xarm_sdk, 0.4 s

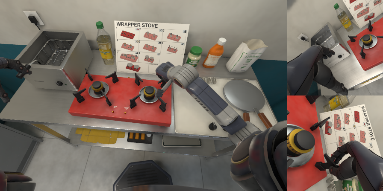R 535 -170 129, 29 -26 -92, 83 54 11, 13, tips 15 32 124, 23 61 126, 6 60 125, -10 41 61, -22 40 55. L 421 381 312, 0 0 -100, -98 20 0, 96, tips 15 12 123, 21 -106 124, 4 -106 125, -13 -107 122, -28 -104 102. Base. Head -7 57. Camera 102 -7 665, 54 -7 -84, -12 -99 0
right.set_servo_cartesian([534.9, -169.6, 129.0, 173.4, 22.2, 120.6])
right.set_gripper_position(118)
right.move_thumb(14.7, 32.4, 124.0)
right.move_index(23.4, 61.0, 125.5)
right.move_middle(6.4, 60.4, 124.9)
right.move_ring(-10.1, 41.2, 60.8)
right.move_little(-21.5, 39.8, 55.5)
left.set_servo_cartesian([421.4, 380.9, 312.0, 179.9, -0.1, -101.4])
left.set_gripper_position(850)
left.move_thumb(15.1, 12.0, 123.1)
left.move_index(21.1, -105.7, 124.2)
left.move_middle(4.0, -106.2, 125.3)
left.move_ring(-12.5, -106.9, 121.5)
left.move_little(-28.1, -104.4, 102.2)
base.move(0.0, 0.0, 0.0)
head.move(-6.9, 57.3)

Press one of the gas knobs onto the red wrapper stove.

right.set_servo_cartesian([535.1, -169.5, 166.7, 173.3, 22.3, 120.6])
right.set_gripper_position(122)
right.move_thumb(14.8, 32.4, 123.5)
right.move_index(23.9, 61.2, 125.5)
right.move_middle(6.4, 59.7, 125.0)
right.move_ring(-10.1, 40.9, 63.9)
right.move_little(-21.5, 39.5, 58.2)
left.set_servo_cartesian([421.5, 381.1, 311.8, 179.8, -0.1, -101.4])
base.move(0.0, 0.1, 0.0)
